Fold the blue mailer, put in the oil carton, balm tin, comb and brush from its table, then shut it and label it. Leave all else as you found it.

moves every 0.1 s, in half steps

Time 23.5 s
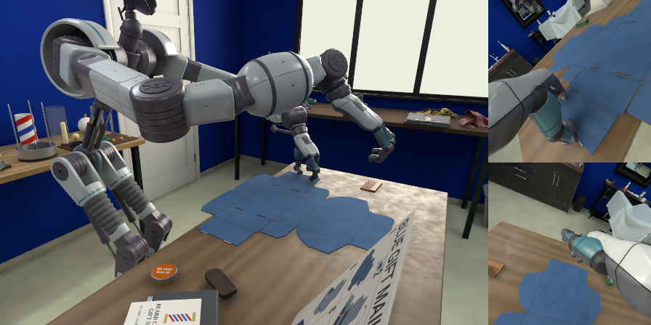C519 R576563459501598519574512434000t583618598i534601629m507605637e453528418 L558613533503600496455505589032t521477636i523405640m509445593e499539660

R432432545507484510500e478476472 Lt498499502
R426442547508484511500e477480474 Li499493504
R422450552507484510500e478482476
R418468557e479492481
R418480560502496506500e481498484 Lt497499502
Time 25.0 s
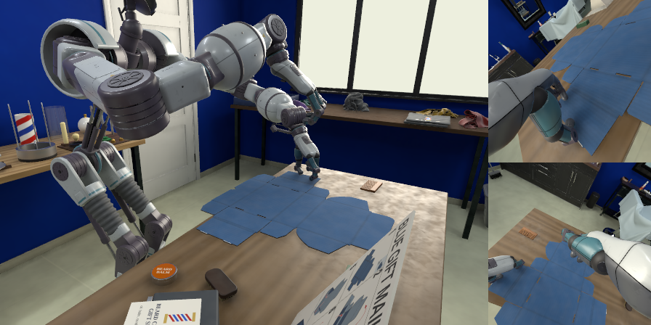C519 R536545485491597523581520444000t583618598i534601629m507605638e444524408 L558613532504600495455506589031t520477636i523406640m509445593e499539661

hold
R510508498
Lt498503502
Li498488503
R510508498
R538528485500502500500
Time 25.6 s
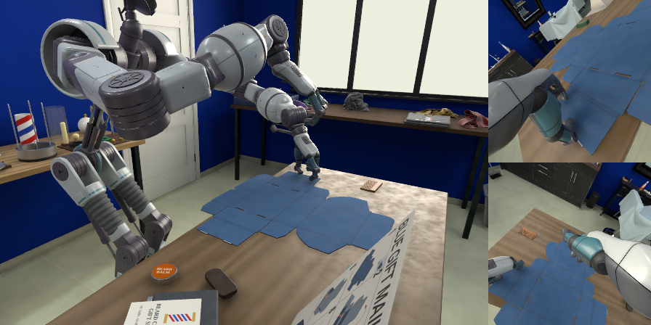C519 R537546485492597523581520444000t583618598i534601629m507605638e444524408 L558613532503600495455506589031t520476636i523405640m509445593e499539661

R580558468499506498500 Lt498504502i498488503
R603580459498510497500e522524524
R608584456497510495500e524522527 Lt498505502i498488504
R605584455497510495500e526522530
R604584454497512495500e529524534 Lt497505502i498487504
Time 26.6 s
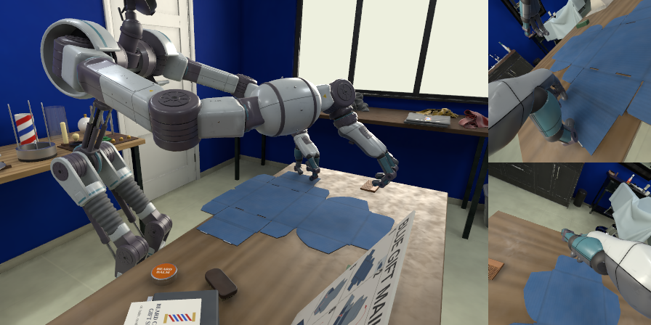C519 R587587461500598518571513430000t583618598i534601629m507605638e460536428 L558613532504600495455506589031t520477636i523405640m509445593e499539661

R591600441495508493500
R579608449495508493500e535522561
R560614463495506493500e529526558 Lt497505502i498485505
R536596477497504495500e515528543
R518564490
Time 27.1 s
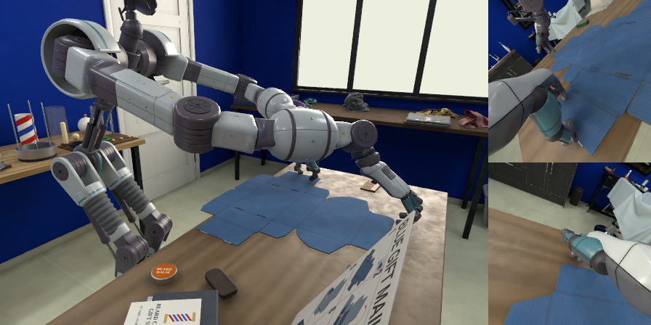C519 R602612452503599517568510427000t583618598i534601629m507605638e469542444 L558613532503600495455506589031t520477636i523405640m509445593e499539661

R503536498498502497500 Lt496505501
R495518506 Li497484504
R491514509 Lt497505501i498484504
R491512509
R496512505
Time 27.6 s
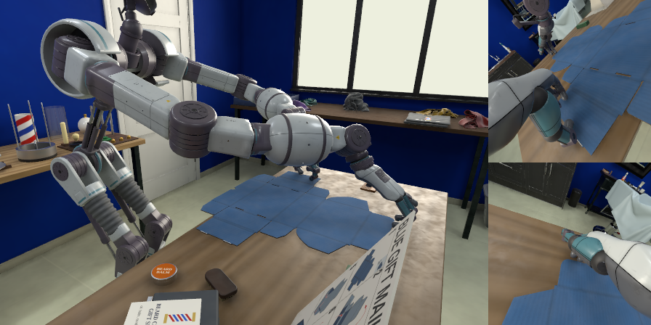C519 R599613453505599515567508427000t583618598i534601629m507607637e466545442 L558613532504600494455507589032t518478635i523405640m509445593e499540661

Lt499504501i498484505
R503514500
Rm500497500 Lt500503501i498483505
hold
R503508500m499496500 Lt501503501
R504500499m499495500
R504488499m499495500
R503476500m499495500 Lt502504501
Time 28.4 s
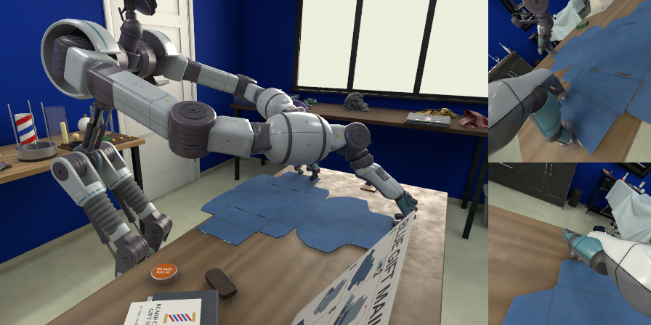C519 R599611453505599515567508427000t583618598i534601629m507607638e466544441 L558613532504600494456507589032t518478635i524405640m509445593e498540661

R502464503m500495500 Li497483505
R501454504m500494499 Lt502504501
R496450505e497474478 Lt503504501
R495450506e497472478 Lt503504501i497482505
R497466507m500494498 Lt503504501
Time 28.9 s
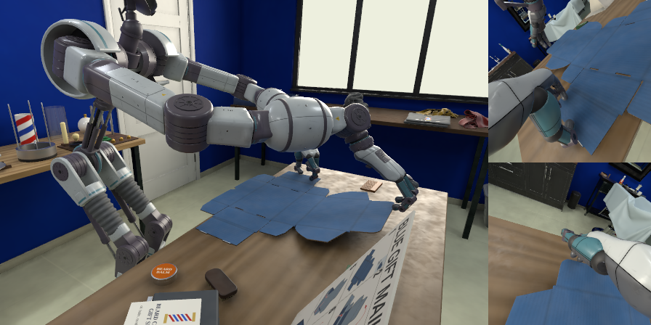C519 R598598454505599515567508427000t583618598i534601629m507606638e465539436 L558613532504600494456507590034t519479635i523405640m509445593e498540661

Rm500494498 Lt503504501
R504506502m500494498 Lt503504501
Lt503504501
R504506502m500494499 Lt503504501
R497484507m500494499 Lt503504501
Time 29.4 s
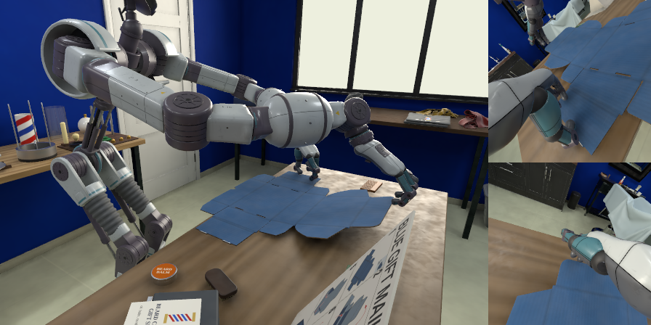C519 R597595454505599515567508427000t583618598i534601629m507606637e465538436 L558613532504600494456507590035t521480634i523405640m509445593e498540661

R488452511 Lt503504501
R477426519 Lt503504501i497481504
R470418526m500494499e485468469 Lt503504501
R460416530503494505500e483464465
R452414536506488508500e480466465 Lt502504501
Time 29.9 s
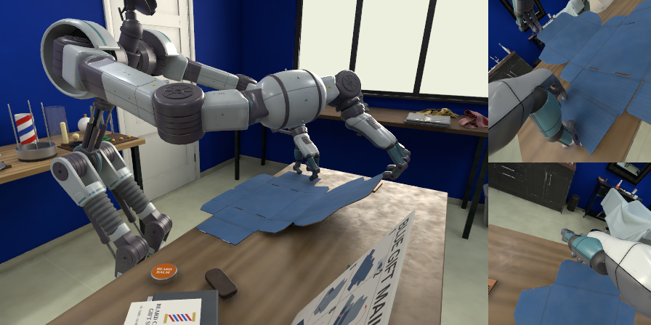C519 R589575460505599516568508428000t583618598i534601629m507604637e461531428 L558613533504600494456507590036t522482634i523404640m509445593e498540661

R444420539509486509500e480470465 Lt502504501
R443424540509486509500m500497500e481472469
R459450529506490508500m500499500 Lt502505501
R486482512m500501500
Lt501505501
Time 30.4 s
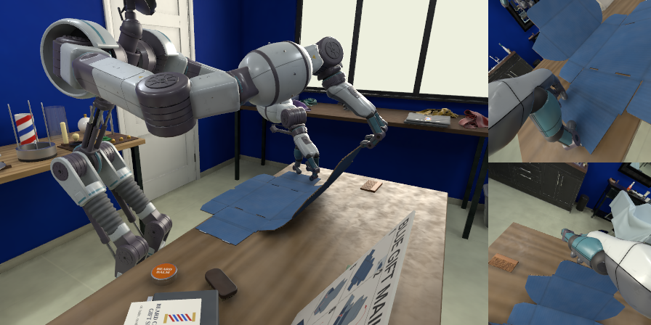C519 R576558468499598520574514435000t583618598i534601629m507602637e457526421 L558613533504600494456507589038t523483634i523404640m509445593e498540661

Rm500501500 Lt501506502i497483505
Rm500501500
hold
R500502503501498502500m500501500 Lt501505501
R487494509501496502500 Lt501507501
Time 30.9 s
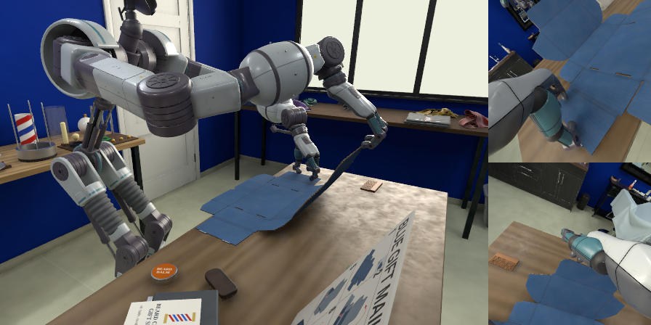C519 R575558468498598521575516435000t583618598i534601629m507605637e457526421 L558613532504600494456507590039t523484634i523405640m509445593e499539661

R471484521502494503500 Lt500505501
R454476532503492505500 Lt500507501
R443472540505492507500e483490480 Lt500505501
R436474545503490508500e485488482 Lt500506501
R432480550e487494485 Lt500505501
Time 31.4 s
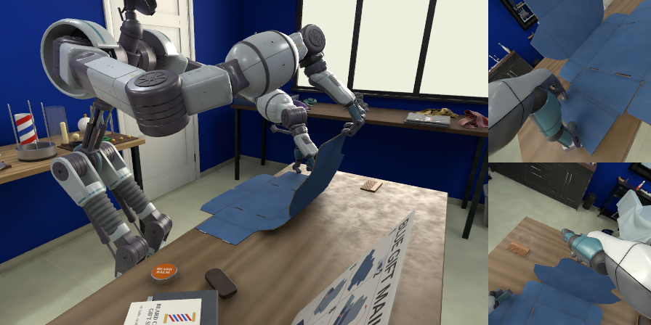C519 R561550478493597522579519441000t583618598i534601629m507606638e453524416 L558613532503600494456507589040t523485634i523405640m509445593e499539661

R432486553m500498500e486500488
R430496557e489506491
R430502557502500503500e491506494
R452508539 Li497481504
R486506515m500501500
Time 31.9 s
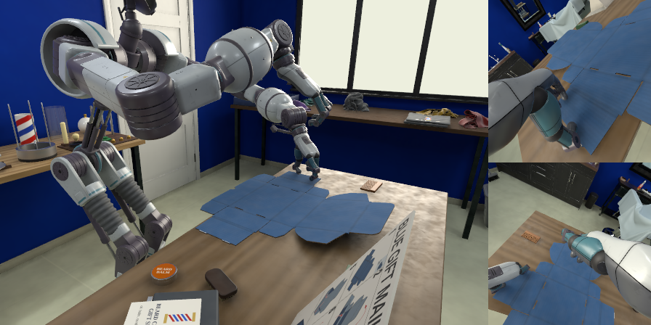C519 R541547492494597523579519442000t583618598i534601629m507604638e449525414 L558613532504600494456507589041t523486634i523404640m509445593e499539661

R506508501
hold
hold
hold
R533530450497500495500
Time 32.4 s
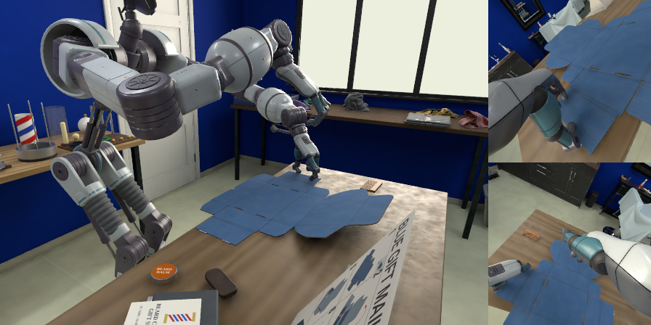C519 R541547492492597523579520442000t583618598i534601629m507605638e450526414 L558613532504600494456507589041t523486634i523404640m509445593e499539661

R558556405492500489500
R568570384491500484500
R570570387490500482500e457522469
R572574393490500482500e464520476
R575574401490500482500e471524486
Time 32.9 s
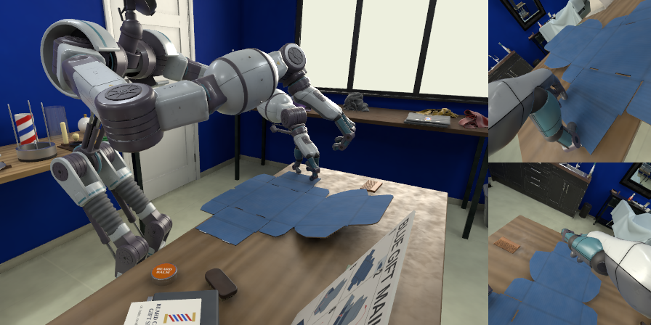C519 R557563466505599515581505442000t583618598i534601629m507605638e440531407 L558613533504600494456507589041t522486634i523404640m509445593e499540661

R577576404492502481500e478528493 Lt500505502
R579580408491502480500e488532501
R585586416490500482500e502534513 Li497483504
R590590427490500485500e514534524 Li498483504
R591596434491502487500e526536533
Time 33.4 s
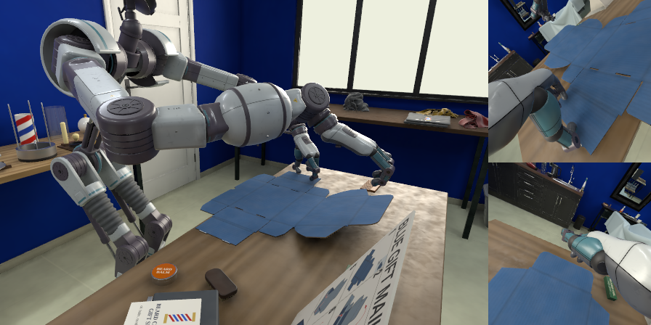C519 R578582443518598508581489442000t583618598i534601629m507605638e440538410 L558613532503600495456506589041t522486634i523404640m509445593e499539661

R582606443492502489500e524542537
R557620460e517546535
R531626478498500494500e507550531
R516588491e500536517 Lt501505502
Li498484504
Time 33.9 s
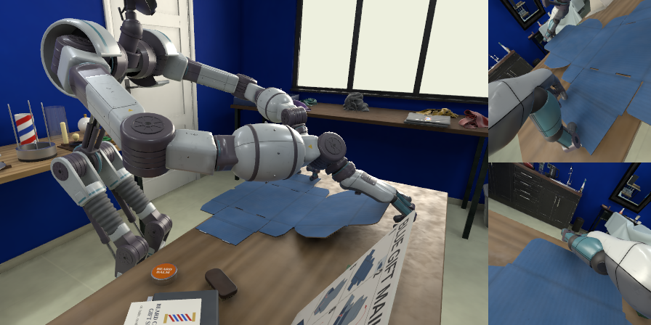C519 R590608434523597505580484442000t583618598i534601629m507605638e445548418 L558613532503600495456506589042t522487634i523404640m509445593e499539661

R504510499
hold
hold
R506510498
R506512498
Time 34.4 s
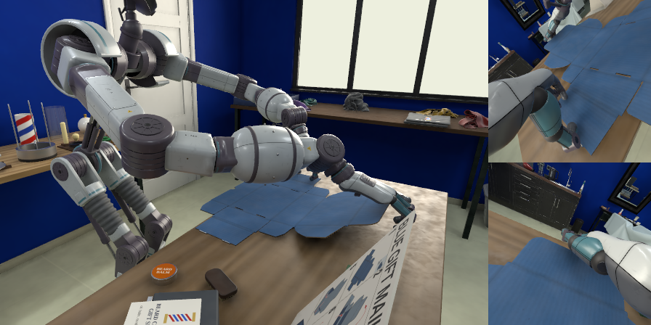C519 R590609434524597504580482442000t583618598i534601629m507605638e444549418 L558613532503600495456506589042t523487634i523404640m509445593e499539661

R506514498
hold
hold
Li498485504
hold
R498508504
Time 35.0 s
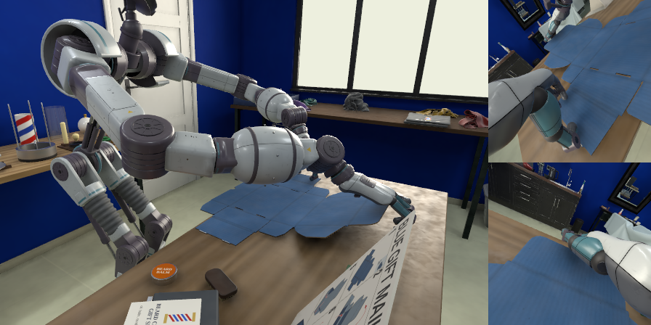C519 R590609434524597504580482442000t583618598i534601629m507605638e444549418 L558613532503600495456506589042t523487634i523404640m509445593e499539661

R483508514
R472506522
R470500523
R476492522
R488482514501500504500 Li498485505
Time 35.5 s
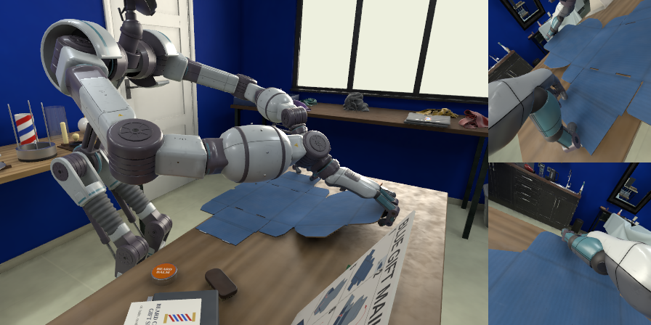C519 R581607440525597504579482442000t583618598i534601629m507605638e439551414 L558613532503600495456506589042t523487634i523404640m509445593e499539661

R491468509e498476487
R489444512503500505500e496466481
R479424519506500508500e495462479 Lt500505502
R468410527507500510500e493458476 Li497485504
R456402535508498511500e490454475
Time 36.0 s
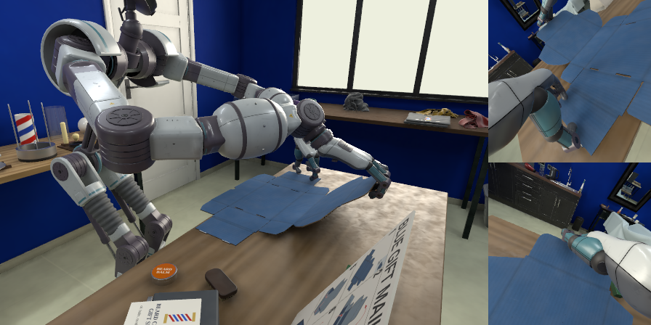C519 R574587446520598508580488441000t583618598i534601629m507605638e437542409 L558613532503600495456506589042t522487635i523404641m509445593e499539661

R443402545509498516500e491456477
R436404552511500516500i499499501e492456479
R428418558510500515500e492464481
R423428561506498513500e489470484 Lt501505502
R418442565505498511500e488476486
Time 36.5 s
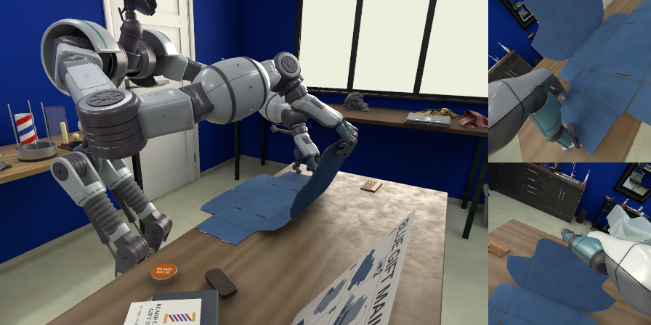C519 R552563461511598515581500441000t583618598i533601630m507605638e433533403 L558613532503600495456506589042t522487635i523404641m509445593e499539661

R413452568504500509500e489480488
R406466576504500509500i500499499e491488491
R401478579506498513500e494494495
R399492578511498519500i501499499e499498498
R399510578513498522500e501508502 Lt501506503
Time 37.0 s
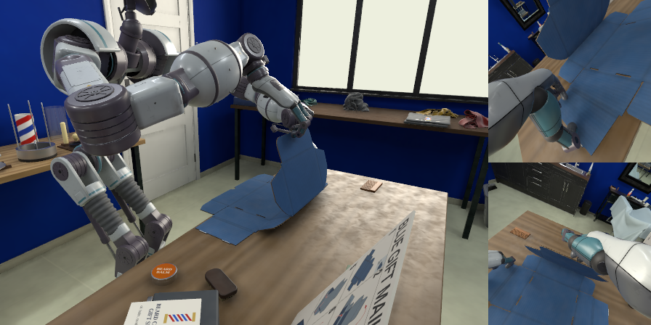C519 R524555482502598521580511441000t583618598i533600630m507606638e430530400 L558613532503600495456506589042t522487635i523404641m509445593e499539661

R400538580516498523500e499524506
R408568574515500521500e493538507
R428594558508500514500m500499500 Li498485503
R454608539
R478616521
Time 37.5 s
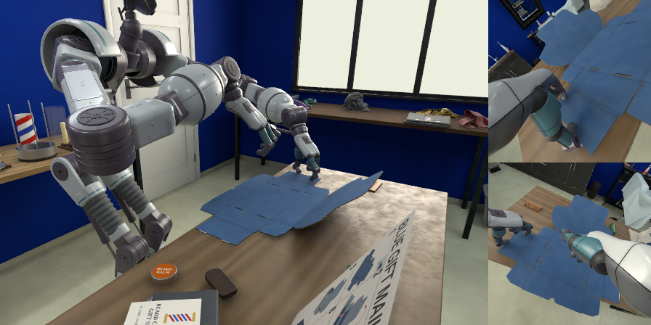C519 R502575498492596528579523443000t583618598i534600629m507605638e427541402 L558613532503600496456505590041t522486635i523404641m509445593e499539660

R501614504e472546502
R526608484e473532500
R542594473e478526501 Li498486503
R549576466 Lt502506502
R551558464
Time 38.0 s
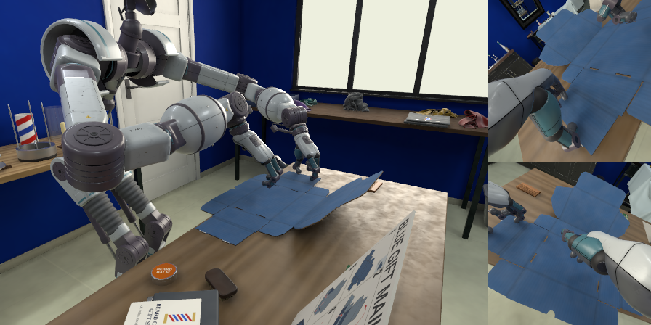C519 R509599493491596528579524443000t583618598i534600629m507605638e421550403 L558613532503600496456505590042t523487635i523404640m509445593e499539660

R549542466498500497500
R542528473495500493500
R525516487 Lt503506502
R506504501502502499500
R486486515504500502500
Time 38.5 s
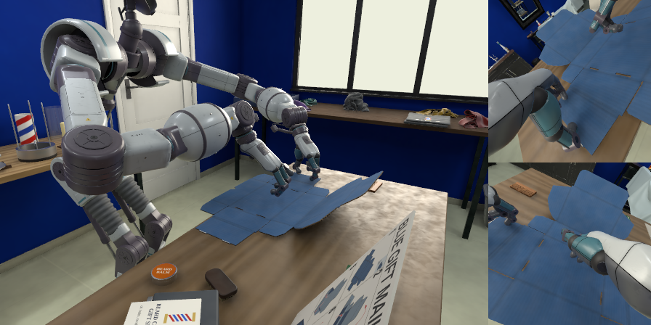C519 R514603489493596527579522443000t583618598i534600629m507605638e421552403 L558613532503600496456505590042t523487635i523404640m509445593e499539660

R474466523503500505500e504486495
R471446525e511478495
R474426523e517472496
R479402519e524462496
R492382510e532450497 Li498487503
